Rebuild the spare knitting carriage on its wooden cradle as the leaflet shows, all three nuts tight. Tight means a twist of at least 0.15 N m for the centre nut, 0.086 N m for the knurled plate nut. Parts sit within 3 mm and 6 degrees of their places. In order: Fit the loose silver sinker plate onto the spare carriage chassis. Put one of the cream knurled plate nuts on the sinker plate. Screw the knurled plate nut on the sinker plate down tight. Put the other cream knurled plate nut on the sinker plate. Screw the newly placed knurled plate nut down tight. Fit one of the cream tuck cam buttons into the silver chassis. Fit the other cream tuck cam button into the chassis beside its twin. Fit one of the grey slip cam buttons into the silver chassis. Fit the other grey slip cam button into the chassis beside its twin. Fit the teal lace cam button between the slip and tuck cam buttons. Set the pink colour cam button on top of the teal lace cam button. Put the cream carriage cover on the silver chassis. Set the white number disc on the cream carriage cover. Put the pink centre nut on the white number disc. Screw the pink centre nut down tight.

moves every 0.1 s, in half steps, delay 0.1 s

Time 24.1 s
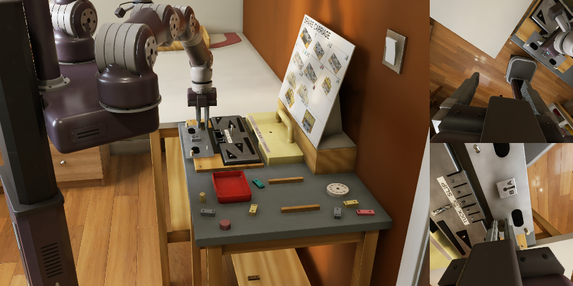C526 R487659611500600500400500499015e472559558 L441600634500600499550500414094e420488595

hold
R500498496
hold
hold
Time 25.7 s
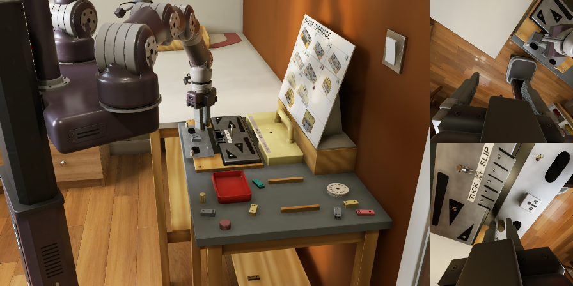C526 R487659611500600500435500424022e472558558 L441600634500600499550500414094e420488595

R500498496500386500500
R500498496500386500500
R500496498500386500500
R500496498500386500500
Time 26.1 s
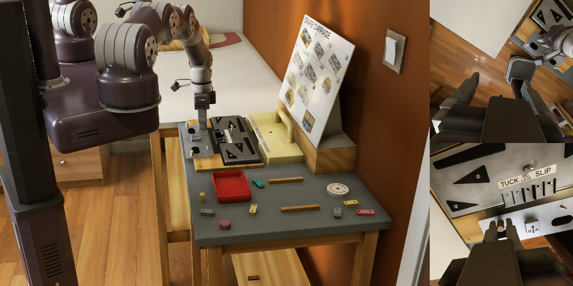C526 R487660611500600500512500401022e472558558 L441600634500600499550500414094e420488595

R500498498500386500500
R500498498500384500500
R500498496500386500500
R500498496500386500500
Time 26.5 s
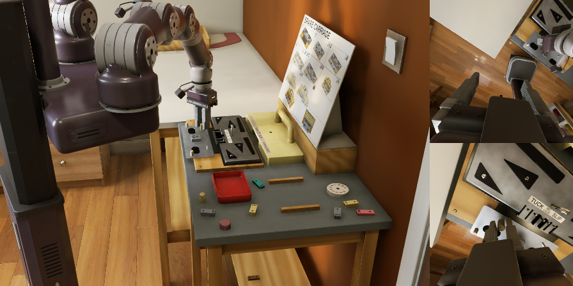C526 R487659611500600500582500442022e472558558 L441600634500600499550500414094e420488595

R500498496500386498500
R500498498500386498500
R498498498500386500500
R498498496500386500500
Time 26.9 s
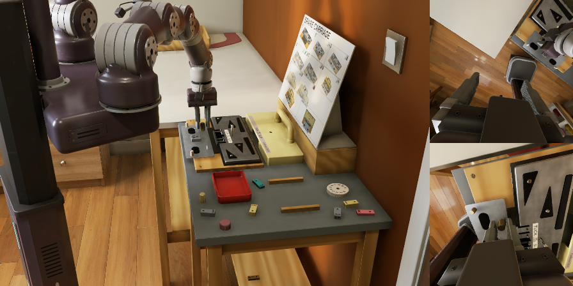C526 R487659611500600500598500521022e472558558 L441600634500600499550500414094e420488595

R500498496500386500500
R500498498500384500500
R500498498500386500500
R500498498502386500500
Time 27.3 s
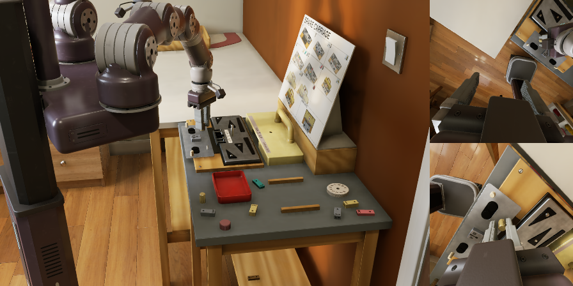C526 R487659611500600499550501587022e472559558 L441600634500600499550500414094e420488595

R500498496502386500500
R500498496500386498500e500494504 Le500500504
R500498498500384498500
R500498498500386500500
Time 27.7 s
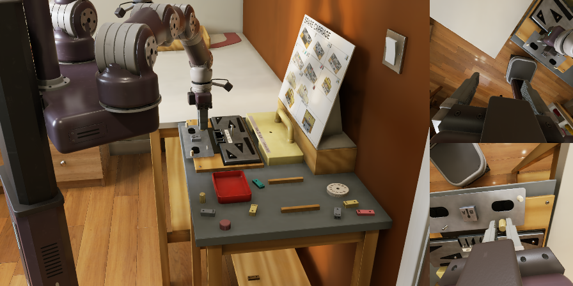C526 R487659611500600499470501595022e472558558 L441600634500600499550500414094e420488596

R500498498500398500500
R500498496502420500500
R498498496502450500500
R498498496500478500500
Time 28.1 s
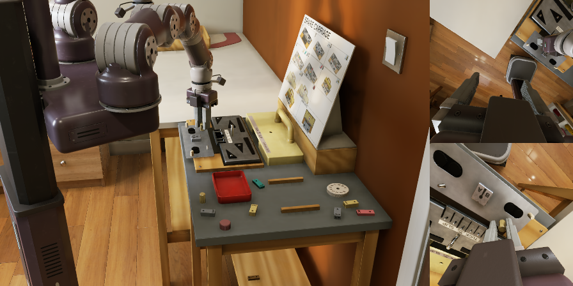C526 R487660611500600500418500557022e472558559 L441600634500600499550500414094e421488596

R500498498500494500500
R500498498
hold
R500496498500500500489
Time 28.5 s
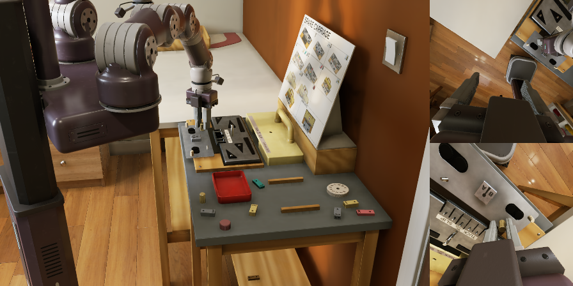C526 R487660611500600500415500552022e472558559 L441600634500600499550500414094e421488596

hold
hold
R500498496
R500498496500508500500
